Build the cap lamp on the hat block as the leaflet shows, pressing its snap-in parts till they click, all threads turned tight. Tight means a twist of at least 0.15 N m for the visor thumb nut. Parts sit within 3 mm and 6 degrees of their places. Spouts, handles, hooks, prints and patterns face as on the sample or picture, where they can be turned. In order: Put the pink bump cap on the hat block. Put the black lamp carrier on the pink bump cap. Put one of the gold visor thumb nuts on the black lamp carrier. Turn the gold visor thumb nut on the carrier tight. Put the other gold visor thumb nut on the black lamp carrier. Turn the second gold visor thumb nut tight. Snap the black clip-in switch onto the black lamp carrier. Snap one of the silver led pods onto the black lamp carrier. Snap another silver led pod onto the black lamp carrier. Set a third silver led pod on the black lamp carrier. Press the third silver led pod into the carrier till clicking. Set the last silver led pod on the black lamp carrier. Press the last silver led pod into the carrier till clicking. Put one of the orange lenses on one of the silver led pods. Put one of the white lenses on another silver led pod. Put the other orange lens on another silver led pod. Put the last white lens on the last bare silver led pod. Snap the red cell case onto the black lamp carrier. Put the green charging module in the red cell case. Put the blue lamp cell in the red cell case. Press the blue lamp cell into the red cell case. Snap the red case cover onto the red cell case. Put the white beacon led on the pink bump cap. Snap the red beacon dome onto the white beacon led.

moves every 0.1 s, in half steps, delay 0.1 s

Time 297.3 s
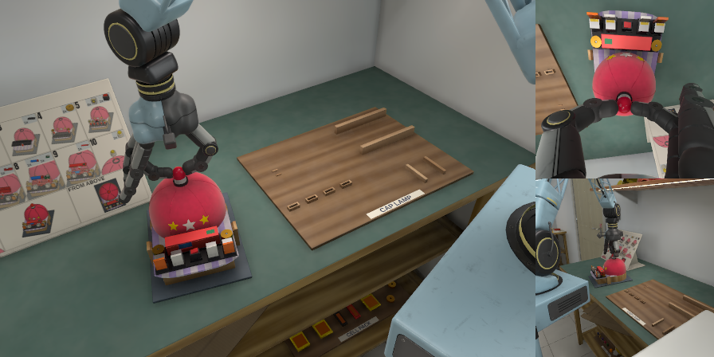C540 R451624407500600501403500475017t500478656i530602674m500518658r470595676e522472365

R500536500
R500536500
R500534500
R500526500t500520492m500469484
R500516500
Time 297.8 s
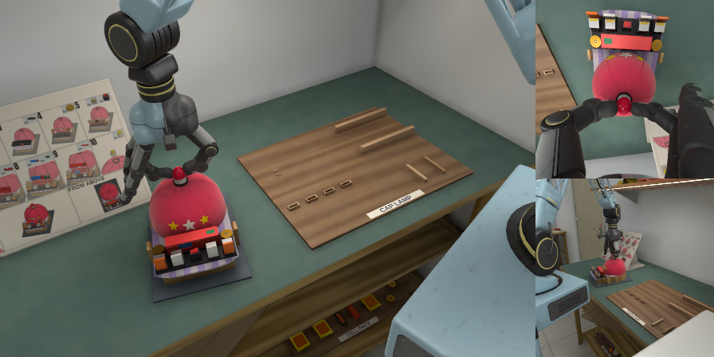C540 R451624407500600501403500475017t500478655i530602674m500519657r470595676e522472365

R501508499
R501502499
R503502500
Rt500520489m500469480
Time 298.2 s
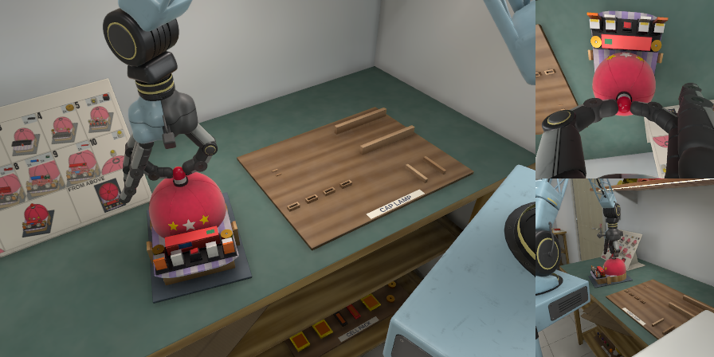C540 R451623407500600500403500475016t500479657i530602674m500518660r470595676e523472365

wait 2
R500502500
R500498500
R499498499501498499500
hold
R499498499500498500500
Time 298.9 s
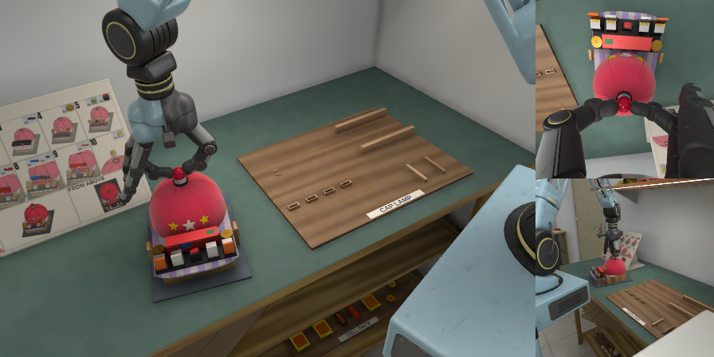C540 R451623407500600501403501474016t500479658i530602674m500518660r470595676e522472365

hold
R501502499
R501504499
hold
hold
